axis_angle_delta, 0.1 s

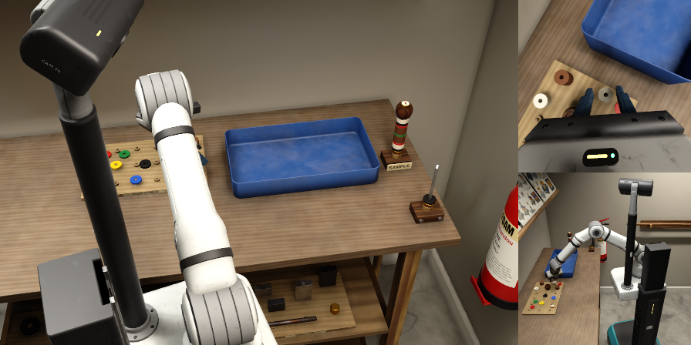R 196 655 55, 47 15 -87, 31 -95 0, 42. Base. Camera -71 -582 1138, 25 69 -68, 93 -36 -2

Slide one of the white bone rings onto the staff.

position: 0.0 0.0 -0.1; rotation: 0.01 0.03 1.00 0.7
base: 0.0 0.0 0.0
